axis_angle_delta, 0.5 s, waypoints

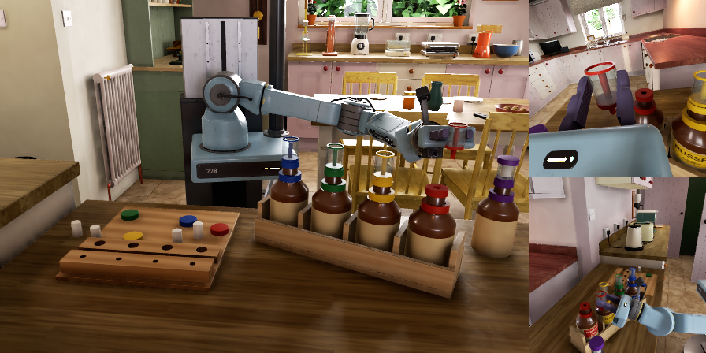R 695 384 251, 93 -16 34, -18 -98 1, 32. Base. Camera 1453 -63 464, -93 13 -35, 13 99 1

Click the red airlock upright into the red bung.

position: 4.7 -3.9 -1.3; rotation: -0.46 0.85 -0.26 0.6; gripper: 2.2
base: 0.0 0.0 0.0
